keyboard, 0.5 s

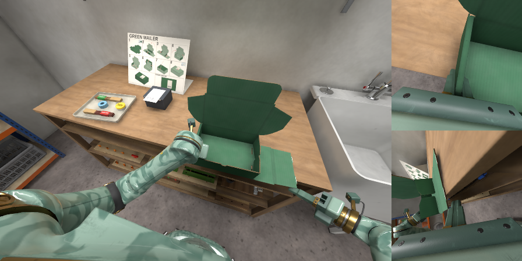R 364 516 144, -58 40 71, 45 88 -13, 0. L -1 471 297, 11 85 52, 96 4 -27, 9. Base. Head 17 50. Camera 1297, 0 77 64, 100 0 0

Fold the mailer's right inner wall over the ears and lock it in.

R> a14 r72 w21 q1 z30 L> d1 f2 w1 k2 j1 x9
